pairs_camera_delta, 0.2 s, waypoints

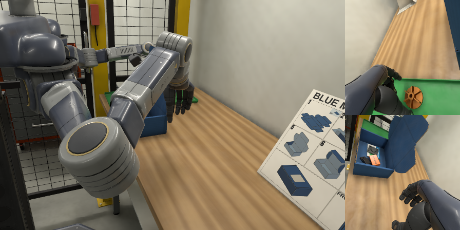R -1 -4 744, -6 91 41, 20 -39 90, 46, tips 14 17 124, 21 78 125, 4 77 125, -13 77 122, -27 80 109. L -48 -111 1289, -5 91 40, -85 -25 47, 61, tips 15 5 124, 15 -98 126, 6 -44 75, -10 -40 66, -22 -39 59. Base. Camera 1321, 6 -91 -40

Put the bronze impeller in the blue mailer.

R: position x=+0 y=+0 z=+0 rotation rx=-0.3 ry=-0.7 rz=-0.3 grip=-1 thumb thumb_x=+0 thumb_y=+0 thumb_z=+0 index index_x=+0 index_y=+0 index_z=+0 middle middle_x=-1 middle_y=+0 middle_z=+0 little little_x=+0 little_y=+0 little_z=+0 | L: position x=+0 y=+9 z=+3 rotation rx=+0.1 ry=-0.2 rz=+0.0 grip=-14 thumb thumb_x=+0 thumb_y=-9 thumb_z=+0 index index_x=+0 index_y=+10 index_z=-4 middle middle_x=+0 middle_y=+1 middle_z=+0 ring ring_x=+0 ring_y=+0 ring_z=+0 little little_x=+1 little_y=+0 little_z=+0 | base forward=+0 left=+0 turn_left=+0.0
